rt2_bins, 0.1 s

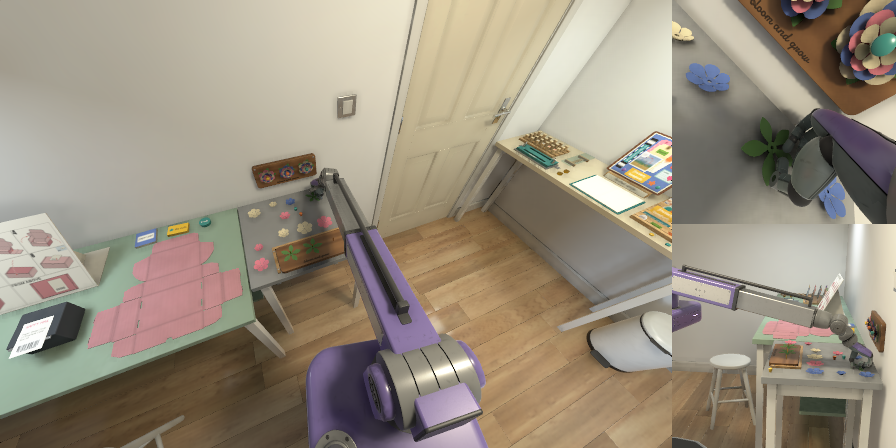R 905 125 -5, 0 0 -100, 92 39 0, 0, tips 17 34 104, 19 57 103, 7 36 87, -8 31 78, -18 32 70. Base. Camera 33 160 816, 63 -10 -77, -15 -99 0

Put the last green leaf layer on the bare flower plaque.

0 128 128 128 128 128 128 254 128 130 128 128 128 128 128 128 128 128 128 128 129 128 127 128 128 128
